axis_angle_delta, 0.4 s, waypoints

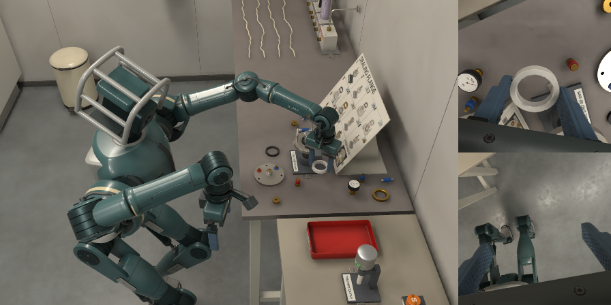R 388 -278 358, 0 0 -100, 0 -100 0, 110. L 609 218 135, 1 0 -100, -94 33 -1, 55. Base. Camera 615 -1007 1337, -19 70 -69, 97 23 -3

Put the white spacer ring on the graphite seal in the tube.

right position: 0.0 0.0 0.0
left position: -1.8 4.8 8.4; rotation: -0.18 0.09 -0.98 0.5; gripper: 4.5
base: 0.0 0.0 0.0
